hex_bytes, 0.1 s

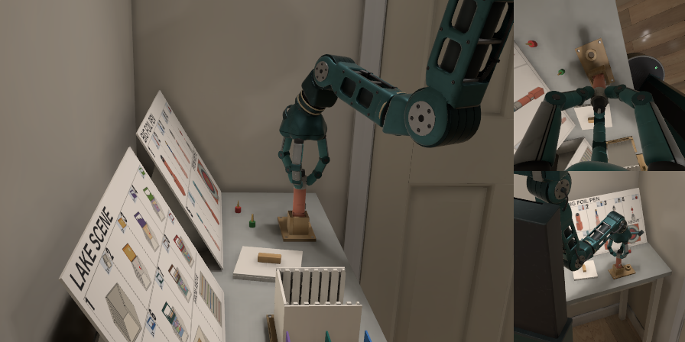R 104 384 1134, 0 100 0, 69 0 -72, 20, tips 0 -18 152, 16 9 152, -17 10 152. Base. Camera 511, 1 31 95, 100 -3 0

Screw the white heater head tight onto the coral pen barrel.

8098068007FF8007F5F5F8007B182484E8278277AC82B835800800800
